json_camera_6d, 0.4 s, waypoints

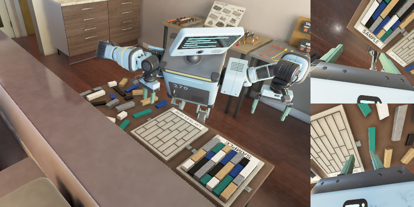R -36 -24 1257, -5 82 58, -68 -45 58, 47. L 483 44 995, -6 82 58, -93 -25 26, 110. Base. Camera 842, 6 -82 -58
{"right": {"position": [-0.036, -0.024, 1.257], "rotation": [-0.736, 0.358, -0.575, -0.675, -0.455, 0.581], "gripper": 0.047}, "left": {"position": [0.483, 0.044, 0.995], "rotation": [-0.357, 0.522, -0.775, -0.932, -0.250, 0.261], "gripper": 0.110}, "base": [0.000, 0.000, 0.000]}

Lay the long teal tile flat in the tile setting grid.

{"right": {"position": [-0.071, 0.024, 1.338], "rotation": [-0.813, 0.302, -0.497, -0.579, -0.497, 0.646], "gripper": 0.047}, "left": {"position": [0.483, 0.044, 0.995], "rotation": [-0.357, 0.522, -0.774, -0.932, -0.249, 0.262], "gripper": 0.110}, "base": [0.000, 0.000, 0.000]}
